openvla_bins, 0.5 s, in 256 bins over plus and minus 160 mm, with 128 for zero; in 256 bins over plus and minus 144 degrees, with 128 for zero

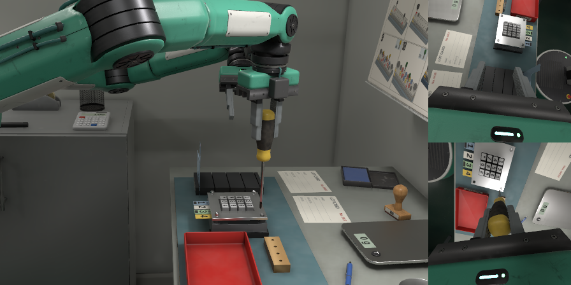R 98 -20 1130, -4 95 32, 87 -13 47, 29. L 72 -68 1388, 4 90 -44, -100 0 -9, 52. Base. Camera 559, 3 -95 -31

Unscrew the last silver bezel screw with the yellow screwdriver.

132 129 128 127 156 137 45 128 128 128 128 128 128 122 128 128 128
